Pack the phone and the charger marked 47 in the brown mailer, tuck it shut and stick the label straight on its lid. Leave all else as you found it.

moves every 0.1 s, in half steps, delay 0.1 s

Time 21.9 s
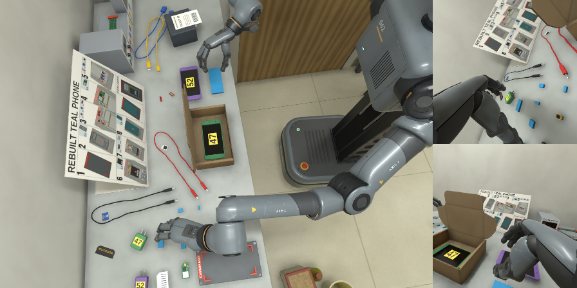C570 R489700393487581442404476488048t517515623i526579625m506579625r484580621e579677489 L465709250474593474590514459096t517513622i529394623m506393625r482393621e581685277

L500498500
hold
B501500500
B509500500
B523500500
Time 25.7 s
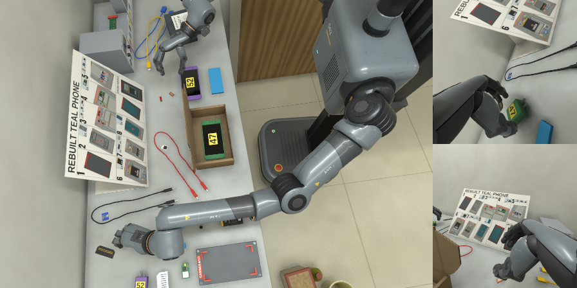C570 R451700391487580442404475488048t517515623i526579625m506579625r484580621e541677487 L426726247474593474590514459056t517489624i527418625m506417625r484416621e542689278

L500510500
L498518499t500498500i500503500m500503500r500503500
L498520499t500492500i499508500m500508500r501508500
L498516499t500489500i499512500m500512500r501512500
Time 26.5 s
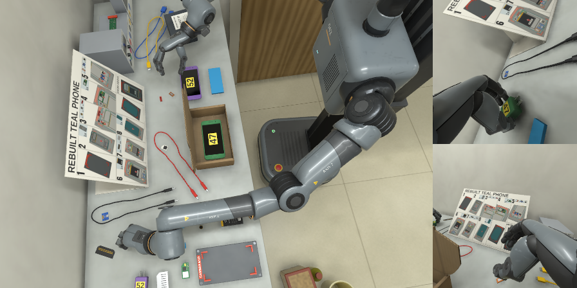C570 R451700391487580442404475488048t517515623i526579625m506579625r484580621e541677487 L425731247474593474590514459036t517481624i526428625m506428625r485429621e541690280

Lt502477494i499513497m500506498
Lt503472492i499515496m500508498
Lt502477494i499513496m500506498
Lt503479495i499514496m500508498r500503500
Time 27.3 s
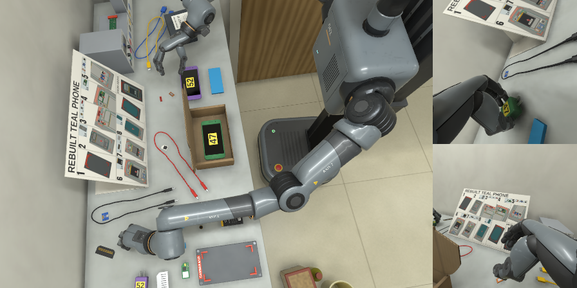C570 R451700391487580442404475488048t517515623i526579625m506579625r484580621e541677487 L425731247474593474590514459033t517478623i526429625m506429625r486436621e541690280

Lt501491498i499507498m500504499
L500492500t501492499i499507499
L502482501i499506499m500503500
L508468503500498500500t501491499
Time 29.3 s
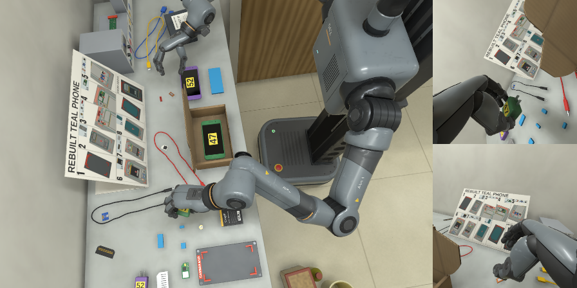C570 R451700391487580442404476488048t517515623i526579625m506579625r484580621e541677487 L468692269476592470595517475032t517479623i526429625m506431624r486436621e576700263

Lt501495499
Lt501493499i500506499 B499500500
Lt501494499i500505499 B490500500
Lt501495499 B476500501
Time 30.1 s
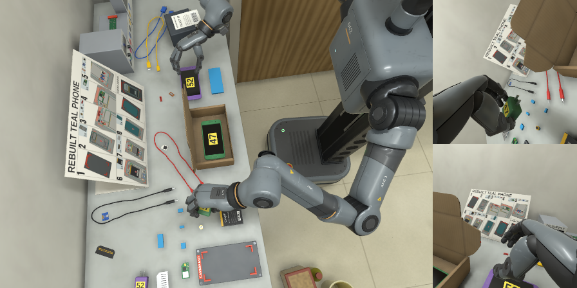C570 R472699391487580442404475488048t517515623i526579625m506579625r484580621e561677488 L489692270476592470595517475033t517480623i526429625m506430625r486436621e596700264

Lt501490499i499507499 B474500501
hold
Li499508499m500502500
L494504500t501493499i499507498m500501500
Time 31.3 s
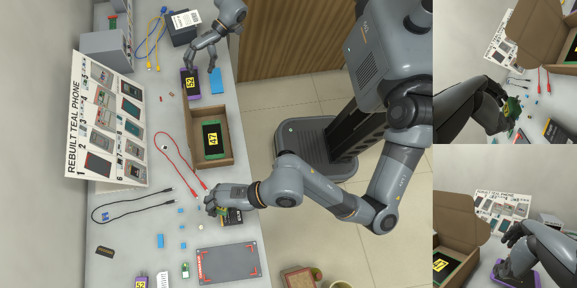C570 R478700391487580442404475487048t517515623i526579625m506579625r484580621e567677488 L495692270476593470595517475032t517478624i526429625m506431624r486436621e603700264

R492500497496504499500 L501504515500498500500t502495499i500506498
R481504493491508497500 L499510532500494500500t501496499i500505499m500500501
R469506491486512493500 L499516555501492503500t501497499m500499500
R460506487482516491500 L500520575501490503500t501495499
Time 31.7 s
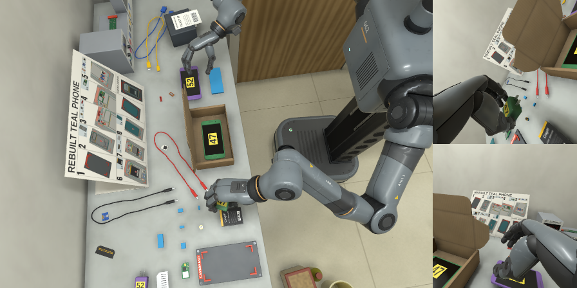C570 R474700390486577438403478494048t517515623i526579625m506579625r484580621e565679486 L495695277477592470596517479033t517480624i526429625m506431625r486436621e602702266

R454506485478518490500 L500522587501488503500t501494499
R451506484476520489500 L498522593500486504500t501492499i500506499m500502500
R449506483476522489500 L496522597500486504500t501490499i499507499
R449506483477522492500 L494520596501486503500i499508498
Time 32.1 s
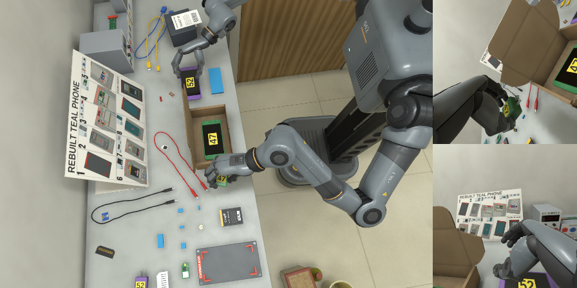C570 R463701386483567428402487511048t517515623i526579625m506579625r484580621e560683478 L494699296477592467597520489032t517479623i526429625m506431624r486436621e596706271

R449506483477522492500 L492520595502486501500t501492499i499507499
R452506485478520490500 L491518595501488503500t501494499i500506498
R461506485482516491500 L488518596501488503500t501496500i500505499m500500499
R470504489485512494500 L486518595503488503500t501497500i500504499
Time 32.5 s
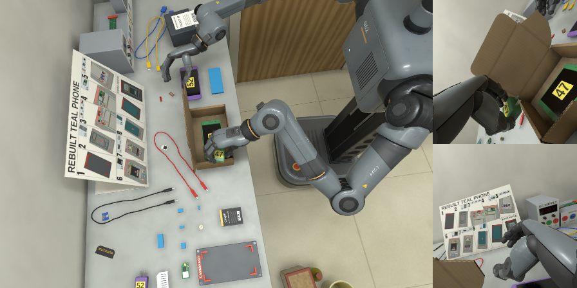C570 R453702382477556421404497526048t517515623i526579625m506579625r484580621e555686470 L492704317479591465598522499033t517479624i526429625m506432624r486436621e584709281

R482502496491508497500 L484520594501488503500t500497499m500499500
R492500499496506499500 L481520591501488503500t500497499
L481518585501488503500t500496499
L482518572501490503500t501493499i500505499m500501500
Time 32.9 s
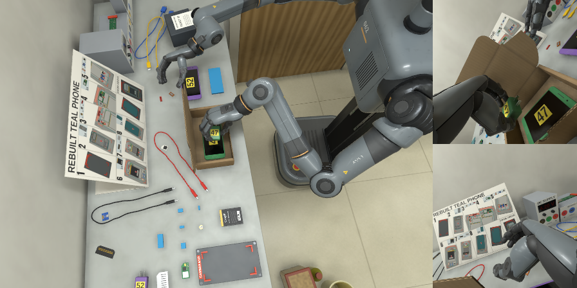C570 R450703381474553419405500531048t517515623i526579625m506579625r484580621e554687468 L488708337481591464597524509034t517480624i526429625m506431624r486436621e574710295

L485514552501494503500t501489499i499507499m500502500e473494539
L490508533502496501500t501488498e482492521
Lt501490499r500501500e492496510
L501500503500500500500t501493499
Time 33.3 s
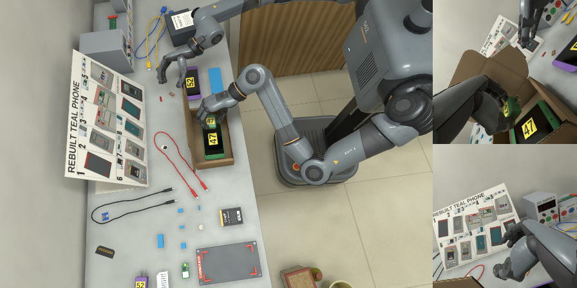C570 R450703381474553419405500531048t517515623i526579625m506579625r484580621e554687468 L485710345482591463596524513032t516479624i526429625m506431625r486436621e569709301

Lt501495499i500506499
Lt502496499i500505499m500501499
L500502500t501497499i500504499
L499512497497500497500t501497500m500499500
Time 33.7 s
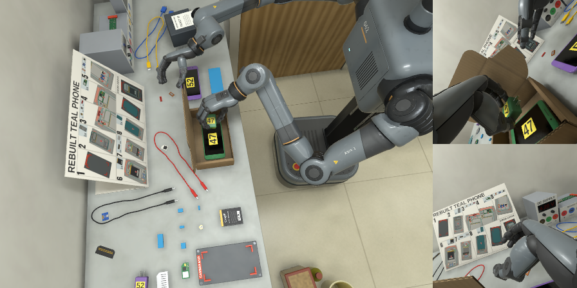C570 R450703381474553419405500531048t517515623i526579625m506579625r484580621e554687468 L485710345482591463596524512033t517480624i526430625m506432624r486437621e570709301

L500526496495498492500t501495499m500500501
L500542494492498486500t501491499i500505499m500501500
L500552494490498486500t501490499
L502552494490498486500t501492499
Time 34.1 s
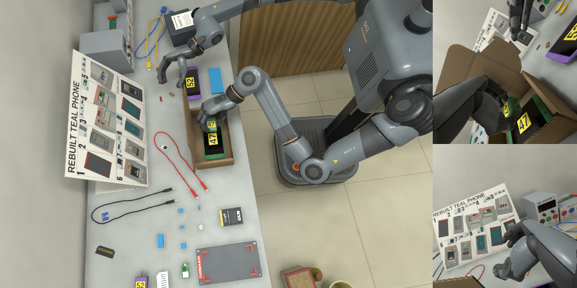C570 R450703381474553419405500531048t517515623i526579625m506579625r484580621e554687468 L486719343490590458598517513032t517479624i526429625m506432624r486437621e570710302

L501546496493500489500t501494499
L499532497t501495499i500505499m500501500
L500518500t500497500i500503500
L500508500t500499500i500501500m500499500
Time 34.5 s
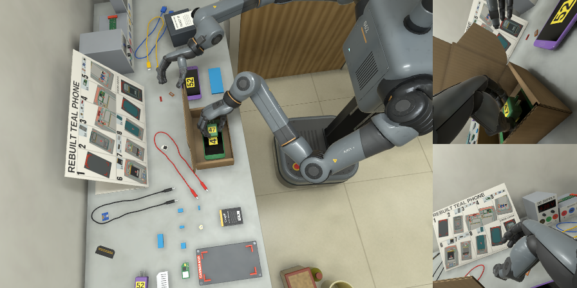C570 R450703381474553419405500531048t517515623i526579625m506579625r484580621e554687468 L486726343494589455599512512033t517480624i526429625m506432625r486437621e571711303

Lt500501500i500499500r500499500
L500500500i500498500m500498500r500498500
Lt500502500i500498500m500497500r500497500
Lt500502500i500497500m500497500r500497500
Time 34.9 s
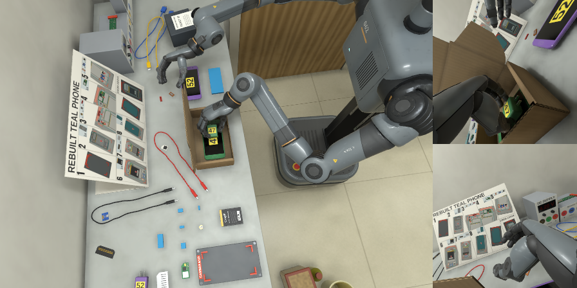C570 R450703381474553419405500531048t517515623i526579625m506579625r484580621e554687468 L486727343494589455599512512036t517481624i526427625m506430624r486435621e571711303

Lt500506500i501494500m500492500r499491500
Lt500506500i501493500m500491500r499486500
Lr499487500
hold
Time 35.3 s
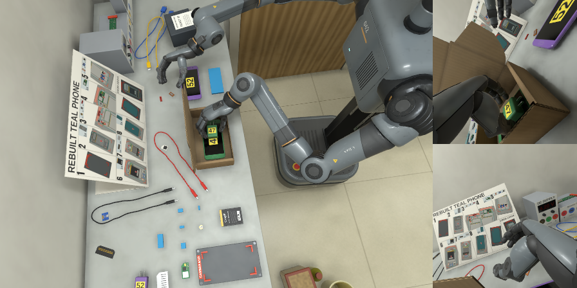C570 R450703381474553419405500531048t517515623i526579625m506579625r484580621e554687468 L486726343494589455598512512050t517487624i527420625m506420625r485422621e571711303

hold
Lm500499500
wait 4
L500490500
R501500498 L501480498
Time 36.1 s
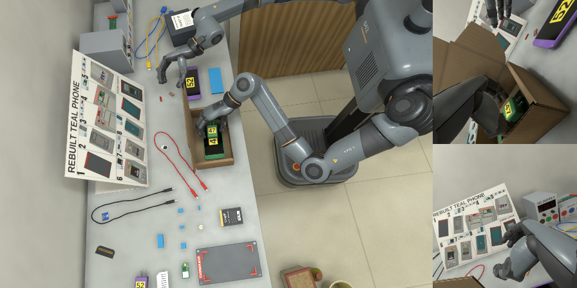C570 R450703381474553419405500531048t517515623i526579625m506579625r484580621e554687468 L486726343494589455599512512052t517488624i527419625m506419625r484419621e571711303

R501502498 L504460495
R501502498 L507446492
L513440488504500501500e490486488
L516446485510500502500t500497500i500503500m500503500r500503500
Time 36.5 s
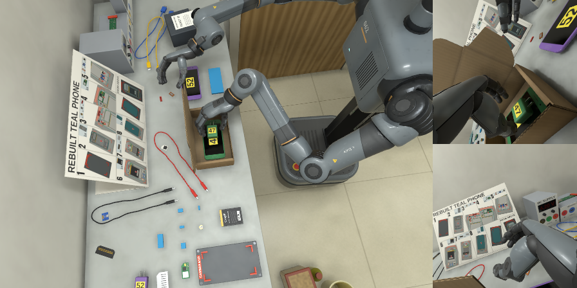C570 R450703381474553419405500531048t517515623i526579625m506579625r484580621e554687468 L487717342494590456598512512052t517488624i527419625m506419625r484419621e569709302

L519462488521502501500t500491500i499509500m500508500r501508500
L519480494529504502500t500497500i500502500m500501500r501506500
L520494499533504504500t501487498i499507498m500504499r501506500
L519498501535504504500t500497500i500505500m500504500
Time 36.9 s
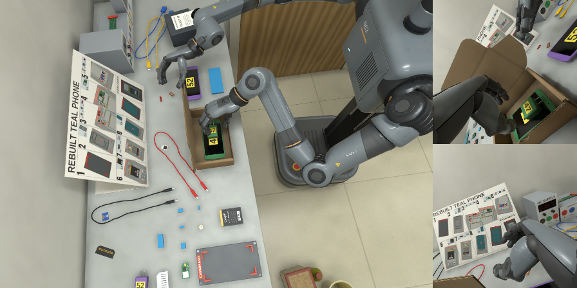C570 R450703381474553419405500531048t517515623i526579625m506579625r484580621e554687468 L491710340491596472598512512042t517482624i526425625m506423625r485426621e574712299

L517500500535504504500t500497500r500504500
L516500502534504506500t500500501m500504500r500502500
L518500502534506506500t501491499i500505499
L519500501537506505500t501481495i499511497m500505499
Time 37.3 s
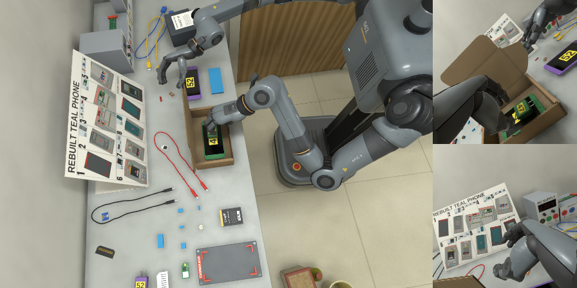C570 R450703381474553419405500531048t517515623i526579625m506579625r484580621e554687468 L494711342487599498598513512032t517477624i526430625m506428624r485429621e583719298

L519500501537504505500t500501500i500499500m500501500
L516502502535504504500
L516506502533504504500
L515510501530504505500
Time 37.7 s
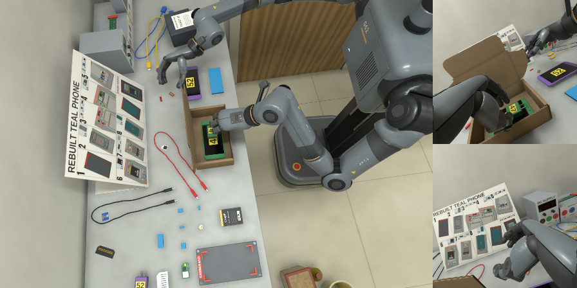C570 R450703381474553419405500531048t517515623i526579625m506579625r484580621e554687468 L498711343484595525598514512027t517474623i526431625m506430624r485429621e594725299

L511520500522504504500
L508532501515502501500t500497500i500504500m500502501r500503500
L504542501508500501500t500495500i499506500m500504501r500505500
L500542500i499506500m500505500r500505500
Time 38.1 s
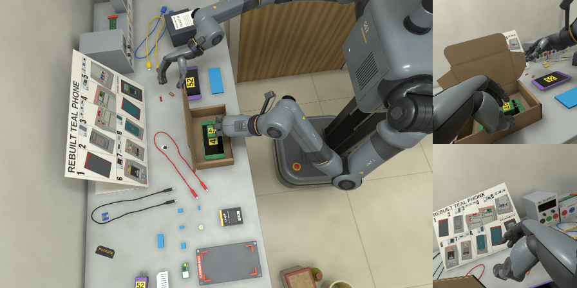C570 R450703381474553419405500531048t517515623i526579625m506579625r484580621e554687468 L500716344482590540598514513027t517475624i525432625m506431625r485431621e603729301

L500532500t500496500i499506500m500506500r500506500
L500518500t500496500i499506500m500506500r500506500
L500508500t500496500i499506500m500506500r501506500
Lt500496500i499507500m500506500r501506500
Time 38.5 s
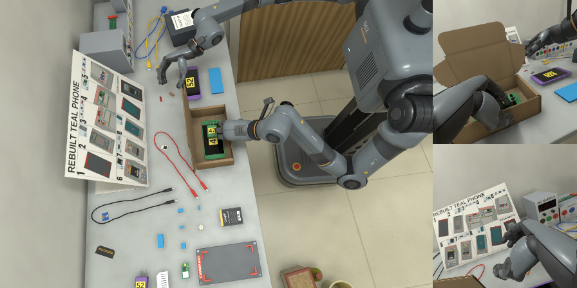C570 R450703381474553419405500531048t517515623i526579625m506579625r484580621e554687468 L500722344482590540598514513014t517470624i525440625m506438625r486438621e606730301

Lt500496500i499507500m500506500r501506500
Lt499496500i499506499m500506499r501506500
Lt499495500m500506499r500505500
Lt500497500
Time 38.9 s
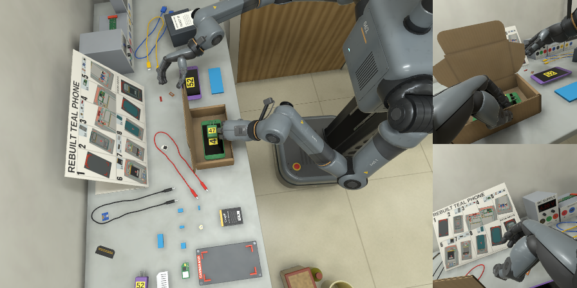C570 R450703381474553419405500531048t517515623i526579625m506579625r484580621e554687468 L500722344482590540598514513002t517465624i524447625m506446625r487446621e606730301

Lt501489496i499508497m500502499r501506499
L500502500t503479491i499514494m500504497
L500506500t504471486i498519492m500507496r500506498
L500508500
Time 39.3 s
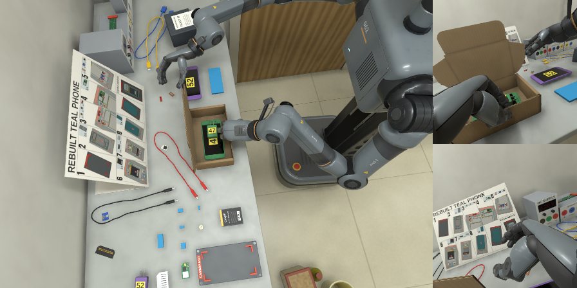C570 R450703381474553419405500531048t517515623i526579625m506579625r484580621e554687468 L500722344482590540598514513000t517463623i524448625m506448623r487450621e606730301

L500510500t504472487i498519491
Lr500506497
hold
L500510500
hold
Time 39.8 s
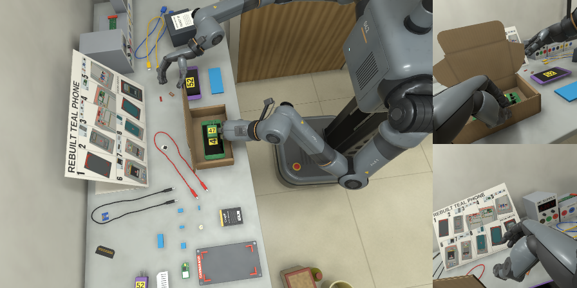C570 R450703381474553419405500531048t517515623i526579625m506579625r484580621e554687468 L500723344481589540598515513000t517462623i524449625m506449623r487450621e607730301

hold
R502500490
R507500481
R515500471
R523500468
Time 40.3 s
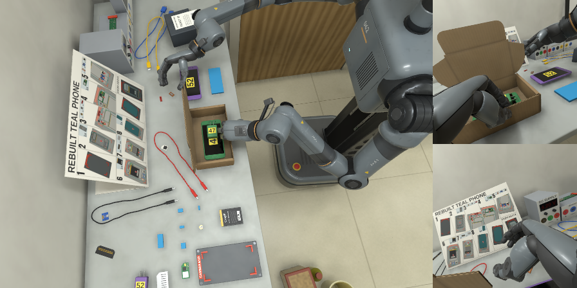C570 R452703377474553419405500531048t517515623i526579625m506579625r484580621e554687467 L500723344481590540598515513000t517462623i524449625m506449623r487450621e607730301

R533500474498498499500
R543500482497494501500
R549500482497494501500t501498500
R550500474497494501500
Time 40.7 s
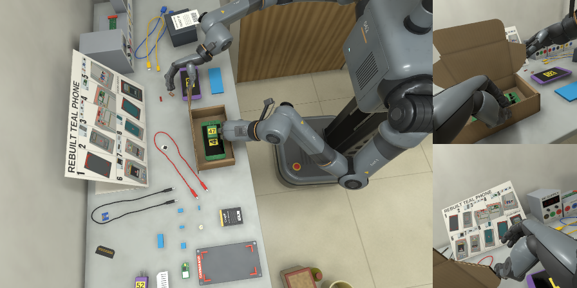C570 R461703373476552418404500528046t516517623i526579625m506579625r484580621e557689470 L500723344481590540598515513000t517462623i524449625m506449623r487451621e607730301

R544500463497492501500t501496501
R533500457498492499500t502496501
R521502450498494499500t502495501
R507500445498496499500
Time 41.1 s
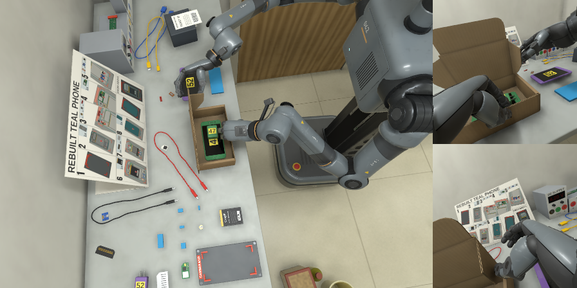C570 R468703365480550416403500523046t516517624i526579625m506579625r484580621e557691468 L500723344481590540598515513000t517462623i524449625m506449623r487451621e607730301

R494500447t502494500e484510458
R482500451
R472502460
R467502469t501500500
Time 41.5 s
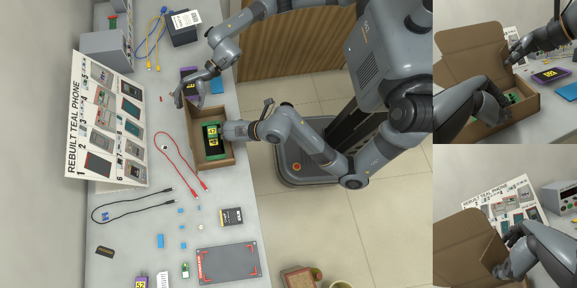C570 R465702354481550416402500522051t517511624i526579625m506579625r484580621e553692459 L500723344481590540598515513000t517462623i524449625m506449623r487451621e607729301

R472502479
R480502486t500502500
hold
R497500501t500503500
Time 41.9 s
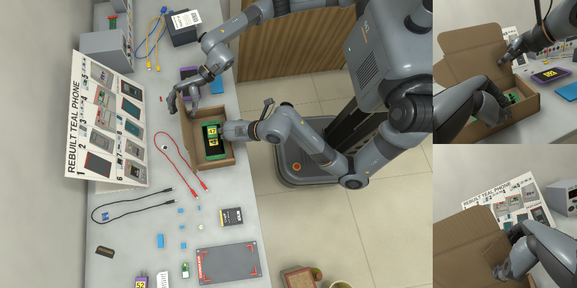C570 R461703351481550416402500522051t517511624i526579625m506579625r484580621e550690455 L500723344481590540598515513000t517462623i524449625m506449623r487451621e607729301

R509500510t500503500
R520500520t500504500
R527500538503502499500
R526502552503504499500t500504500
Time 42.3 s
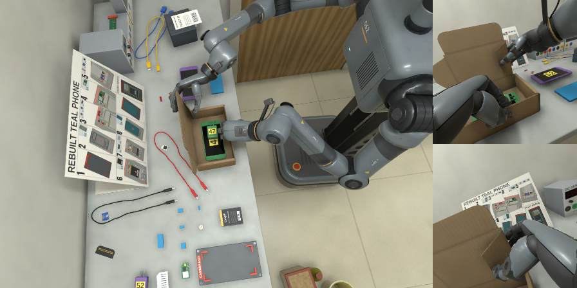C570 R465702356480551416403500523049t517514624i526579625m506579625r484580621e553691460 L500723344481589540598515513000t517462623i524449625m506449623r487451621e607729301

R515502559502506501500
R502502558500510500500
R493500547501510498500t500499500 Li498520490m500505498r500504498
R491502531501506498500
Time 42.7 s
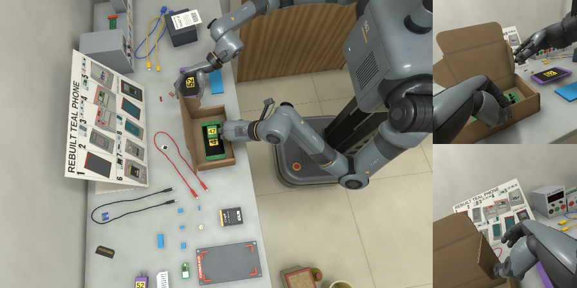C570 R466703368475551418404500529047t517516624i526579625m506579625r484580621e557692469 L500723344481590540598515513000t517462623i524449625m506449623r487451621e607729301

R493502514500504500500
hold
hold
hold
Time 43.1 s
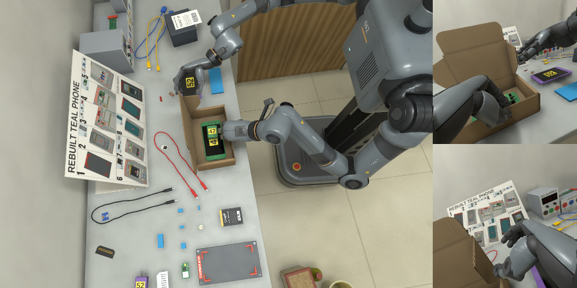C570 R466703370474551418405500531048t517515624i526579625m506579625r484580621e558692469 L500723344481589540598515513000t517462623i524449625m506449623r487451621e607729301

hold
R511498510504496501500 Lt502485495i499510496m500502499r500502499
R525494520508494501500t500503500i500497500m500497500r500497500 L499508502t501500500i500501500m500501500r500501500
R546492530515490501500t500505500i499495500m500495500r500495500 L499504502t500501500i500499500m500499500r500499500
R567490531518486502500i499495500m500495500r500495500 L499498502t500501500i500498500m500498500r500498500
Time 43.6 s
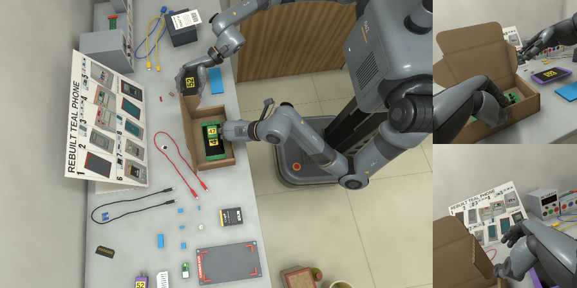C570 R470702372476555420404498528045t517516624i526577625m506578625r485578621e560689475 L500723344481590540598515513000t517464623i524447625m506449624r487450621e607729301

R584492520520484503500t500505500i499494500m500495500r500495500e533480550 L502482501t500501500i500495501m500497500r500497500
R593494502523484502500t500504500m500495500r500495500e525482537 L503464499t500502500i500497500m500497500r500497500
R591498480525484503500t500501500i500498500m500499500 L502450488502498501500t500508499i501490499m500490500r499490500
R581502460525482503500t500508499i500494499m500497500 L502442471504496500500t500513500i501486500m500488500r499486500
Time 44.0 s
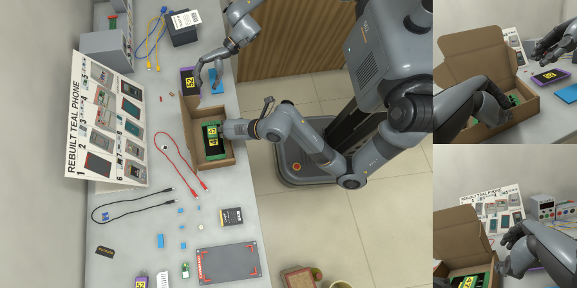C570 R488701376482566427402492516033t517522624i526571625m506571625r485572621e565685483 L500718344482590541598514513005t517466623i524444626m506445624r487447621e603729300

R558506434525482503500t500502500i500499500m500499500 L504452444511494500500t500514500i501486499m500484501r498483500
R538508414525482503500t500505499i500497499m500498499 L504464420516490502500t500508501i501490500
R523512402525484503500t500498500i500502500m500499500 L499478404518486502500r499492500
R517516396525484503500i500502500m500500501 L493482397520484503500t500498500i500499500m500499500r500498500
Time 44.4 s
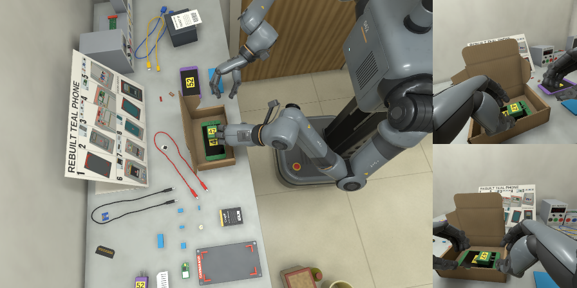C570 R500703361489578439401488502026t517526623i525567624m506570624r485570621e556683472 L501708331478585547597513520035t517480624i526428625m506429625r485429621e605728298

R514524399523484502500m500501500 L488486395520484503500t500503500i500496500m500495500r500495500
R510530404522484504500 L481488397520486503500t500506500i501494500m500493500r499493500
R508538422518486504500e473504422 L471490400520486503500
R506544443514490503500t500502500i500498500m500497500r500497500e487512442 L463492403521484501500
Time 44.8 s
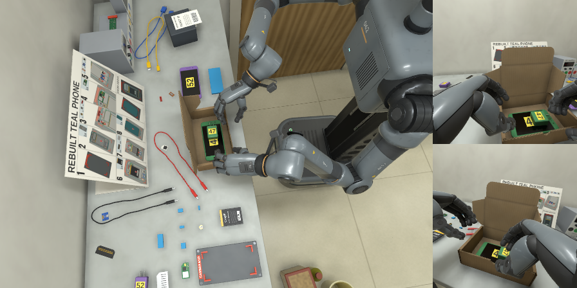C570 R503709340494588452402486487030t517524623i526570624m506570624r485570621e546682452 L498704308470576557594511533044t517483624i526423625m506423625r485423621e605727295

R503550469t500504500i500496500m500496500r500495500 L452498412521484501500r500499500
R500546489502498501500t500504500i500496500m500496500r500495500 L440502420520484503500
R500536500t500504500i500496500m500496500r500495500 L429504433520484503500
R499522502t500503500i500496500m500496500r500495500 L419506447520484503500
